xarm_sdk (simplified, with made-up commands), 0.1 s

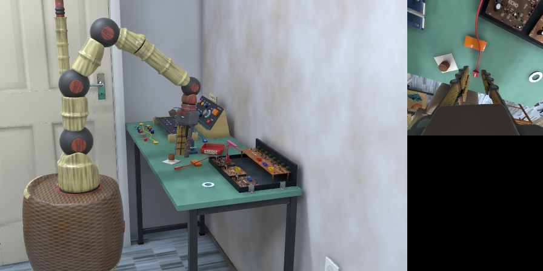R 455 109 72, -13 -11 -99, 59 -81 1, 32. Base. Camera 343 -1860 707, 10 96 -27, 99 -10 0
arm.set_servo_cartesian([455.3, 108.7, 72.1, 179.4, 9.7, 36.0])
arm.set_gripper_position(208)
base.move(0.0, 0.0, 0.0)

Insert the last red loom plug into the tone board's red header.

arm.set_servo_cartesian([450.8, 103.1, 53.4, 178.0, 9.6, 28.3])
